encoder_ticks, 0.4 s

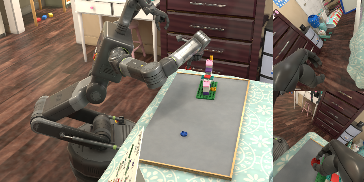R joints 136 65 -93 100 135 -82 -30, 485 -234 163, -24 7 -97, 27 96 0, 6, tips 15 31 125, 16 60 126, 6 45 65, -10 42 58, -22 41 53. L joints 132 72 -60 141 90 -110 78, 415 278 194, 5 1 -100, -96 -26 -5, 28, tips 15 -25 124, 24 -69 125, 6 -69 125, -10 -40 66, -21 -39 59. Torso joints 51. Base. Camera 135 -1948 1000, 3 87 -49, 100 -7 -5
3596,2785,994,3188,3581,1117,1701,6,15,31,125,16,60,126,6,45,65,-10,42,58,-22,41,53,3554,2867,1366,3648,3071,797,2937,28,15,-25,124,24,-69,125,6,-69,125,-10,-40,66,-21,-39,59,51,0,0,2048

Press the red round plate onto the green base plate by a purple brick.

3569,2715,962,2865,3575,1013,1512,0,16,44,121,18,47,121,6,45,63,-10,43,57,-22,42,52,3562,2865,1372,3646,3079,791,2937,28,15,-26,124,23,-69,125,6,-69,125,-10,-40,66,-21,-40,59,49,0,0,2048
